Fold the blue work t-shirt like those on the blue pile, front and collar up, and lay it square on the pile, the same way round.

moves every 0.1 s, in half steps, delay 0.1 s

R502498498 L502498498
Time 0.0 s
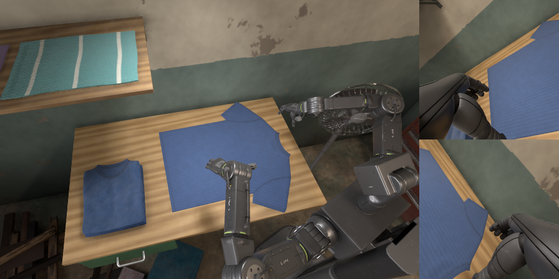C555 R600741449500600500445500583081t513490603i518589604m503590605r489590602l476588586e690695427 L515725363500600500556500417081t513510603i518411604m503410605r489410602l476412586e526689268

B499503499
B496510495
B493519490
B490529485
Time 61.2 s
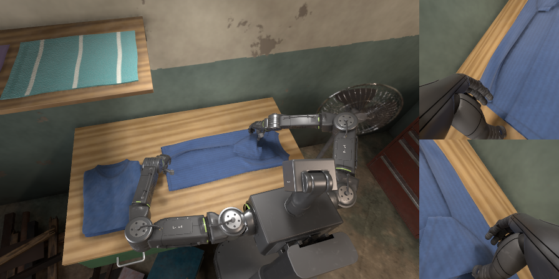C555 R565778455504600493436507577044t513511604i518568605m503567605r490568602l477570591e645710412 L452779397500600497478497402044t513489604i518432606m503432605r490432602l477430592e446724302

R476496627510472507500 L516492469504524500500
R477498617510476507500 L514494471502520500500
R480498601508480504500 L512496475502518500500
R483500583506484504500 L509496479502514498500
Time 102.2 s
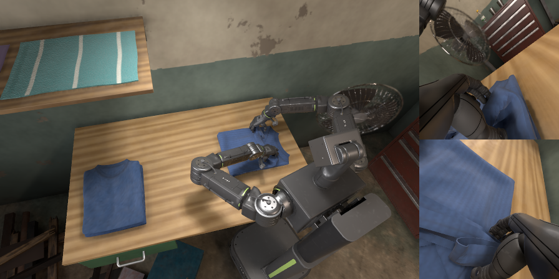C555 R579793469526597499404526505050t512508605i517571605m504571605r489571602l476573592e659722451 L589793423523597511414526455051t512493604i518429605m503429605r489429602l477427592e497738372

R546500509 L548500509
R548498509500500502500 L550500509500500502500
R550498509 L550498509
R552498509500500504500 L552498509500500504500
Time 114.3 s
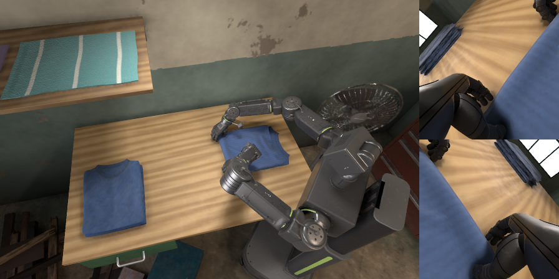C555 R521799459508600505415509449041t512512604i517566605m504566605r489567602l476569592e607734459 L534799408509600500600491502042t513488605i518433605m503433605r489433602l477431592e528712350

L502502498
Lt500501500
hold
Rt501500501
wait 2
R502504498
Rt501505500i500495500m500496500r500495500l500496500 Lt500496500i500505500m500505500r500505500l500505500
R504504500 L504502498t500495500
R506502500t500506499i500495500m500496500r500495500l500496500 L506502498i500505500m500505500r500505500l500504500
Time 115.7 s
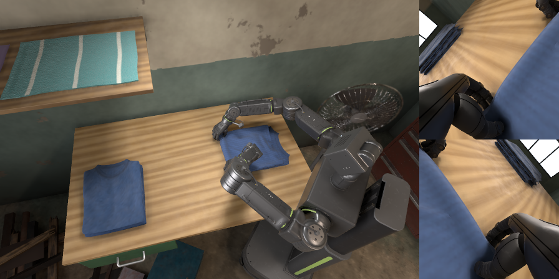C555 R522799460508600505415509449028t512518605i517558605m504559605r489558602l477560592e608734460 L536799408509600500600491502027t512481605i518441605m503443605r489442602l477441592e529712351

R508504502t501505500i500494500m500496500r500495500l500495500 L508504496t500494500i500505500m500505500r500505500l500505500
R508504502t501505500i500494500m500496500r500495500l500495500 L508504498t500494500i500506500m500505500r500505500l500505500
R510504503t500505500i500493500m500496500r500494500l500495500 L508504498t500494500i500506500m500506500r500505500l500505500
R510504503t500506499i500493499m500496500r500494500l500494500 L508504498t500493500i500507500m500506500r500505500l500505500
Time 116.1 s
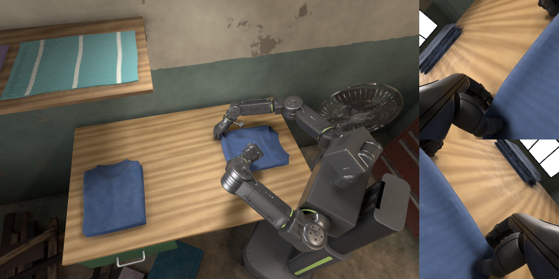C555 R523799461508600505415509449019t512521605i517553606m504554605r489552602l477554592e609734460 L537799408509600500600491502017t513477605i518446606m503448606r489448602l477447592e529712351

R510504503t500506500i500492499m500495500r500494500l500494500 L508504498t500493499i500507499m500506499r500505500l500506500
R508506502i500492499m500495500r500494500l500494500 L508504496t500492499i500508499m500507499r500505500l500506500
R508504504t500506500i500497499m500495500r500494499l500494500 L510504497t500497499i500508499m500506499r500505500l500506500
R508506504t500508500m500495500r500493499l500494500 Li499503499m500506499r500505500l501506500
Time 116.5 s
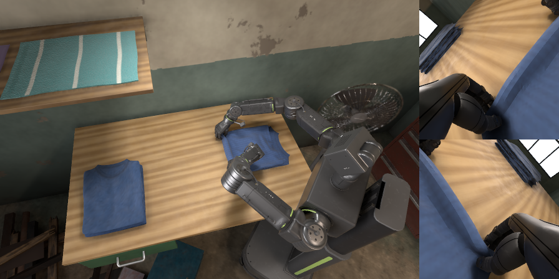C555 R524799461507600505415509449013t512524605i518549607m504549605r489546603l477547592e610734461 L538799408509600500600491502010t513474605i518450606m503453606r489454602l476453592e529712351

Rt500503499m500495500r500493499l500494500 Lm500507499r500505500l501506500
R506504502m500494499 Lm500507499r500506500
Rm500493499 Li500503499m500504499r500503500l500502500
Rm500493499 Lt501485496i500509497m501505497
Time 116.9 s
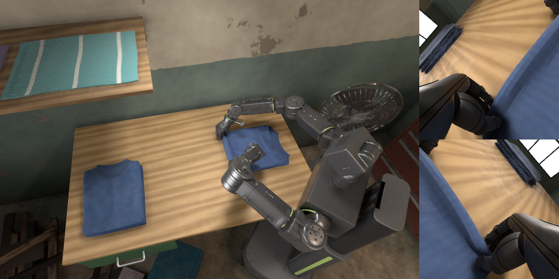C555 R524799461507600505415509449012t513524605i518550606m504546606r489540603l476541592e610734461 L538799408509600500600491502009t513475605i517450606m503456607r489460603l477460592e529712352

Rm500493499 Lt503474490i499515495m501507495
Rt500511498i500495499m500496498r501500500l501501500 Lt504467484i499518492m501510494
R504506500t502523493i499489496m500494496 Lr501501499
Rt503533486i499483493m501491494
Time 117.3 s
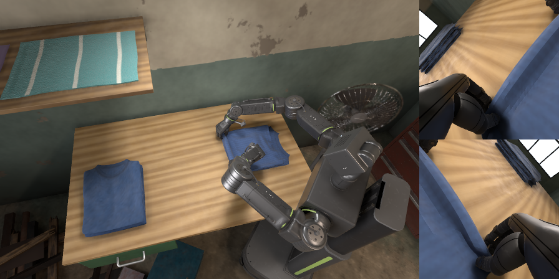C555 R525799461507600505415509449009t513524605i518549606m503544607r489540602l477541592e610734461 L539799408509600500600491502003t512470604i515453605m502456606r489460603l477460592e529712352

Rt503534484i499483492m501489494r500499500l500499500 Lt504471486
Rt503531485 Li503517493r500502500
Lt504470486i503518493m502511495
Ri498483493r501497499
Rm500487494 Lt504470485i501519492
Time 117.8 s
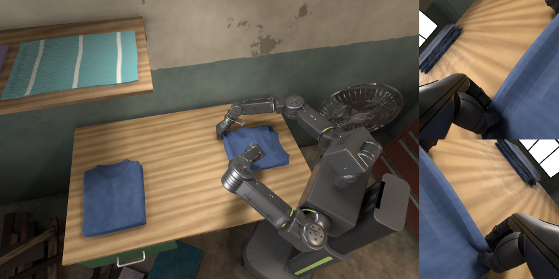C555 R525799461507600505415509449004t514529604i518547605m504544607r489541603l477540592e611734461 L539799408509600500600491502002t513470604i515453606m501457606r489460603l477460592e529712352

Rt503531485 Lt504469484i501520491m503512494
Ri498483492
Rt503532484i498482492m501487493
hold
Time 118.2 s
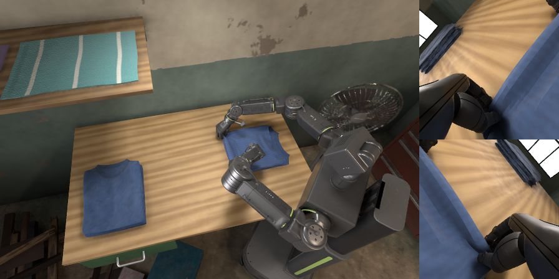C555 R525799461507600505415509449004t513529604i516547606m503544607r489541603l477540592e611734461 L539799408509600500600491502002t515470604i517454606m507457607r489461603l477460592e529712352

hold
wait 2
R502498502 L502496498
R502486502e498486498 L502482498e500484500
R502466502e498468498 L502464498e500466500
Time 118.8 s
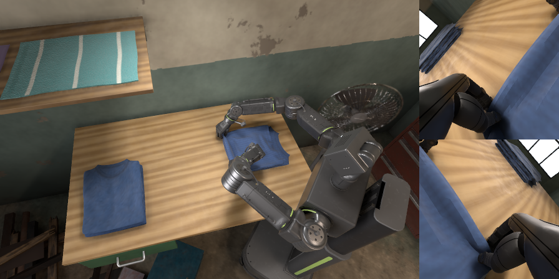C555 R525798461507600505415509448003t513529604i515546606m503544607r489541603l477540592e611734461 L539799408509600500600491502002t515470604i517454606m507457607r489461603l477460592e529712352

R502446500e498450500 L502446498e500450500
R502438496e498446500 L502440496e500446498
R502442496e498452500 L502444496e498452498
R500450496e496456498 L500452496e498456500
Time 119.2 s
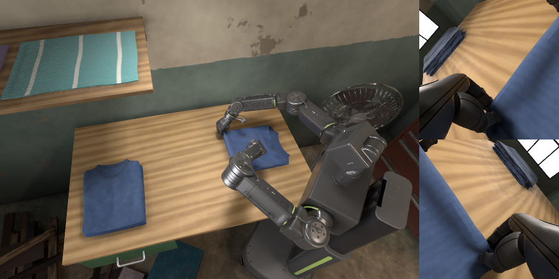C555 R525790462507600505415509449003t513529604i515546606m503543607r489540603l477540592e611725462 L539789408509600500600491502002t515470604i517454606m507457607r489461603l477460592e529703351

R500450498e496454498 L500450498e498454500
R500448498e496452498 L500450498e500452500
R500452498e496456498 L500454496e498454500
R502450496e496456498 L500452496e500454500
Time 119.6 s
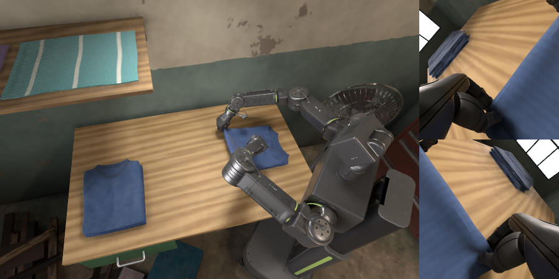C555 R525782462507600505415509449003t513529604i515546606m503543607r489540603l477540592e611717462 L539781408509600500600491502002t515470604i517454606m507457607r489461603l477460592e529695351

R502452496e496456498 L500452496e498456500
R500450498e496454498 L500450496e498454502
R500456498e494456496 L502456496e500456502
R500470498e492466496 L500470496e502466504
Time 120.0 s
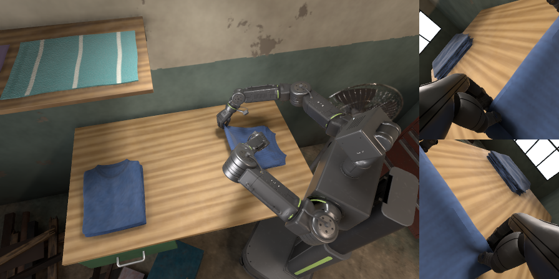C555 R525774462507600505415509449003t513529604i515546606m503543607r489540603l477540592e611710461 L539774408509600500600491502002t515470604i517454606m507457607r489461603l477460592e529687351

Le500482502
hold
hold
hold
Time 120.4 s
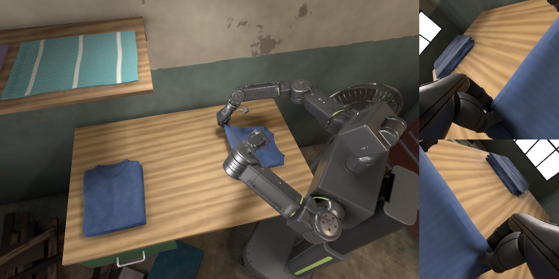C555 R525772462507600505415509448003t513529604i515546606m503543607r489540603l477540592e611707461 L539772408509600500600491502002t515470604i517454606m507457607r489461603l477460592e529685352

hold
R502488498500502502500 L502488496502500502500
R504478498498502502500 L504480498e494502494
R504468498498500504500 L504470498e491504489
R504462496498500504500 L502464498500500504500e494494492
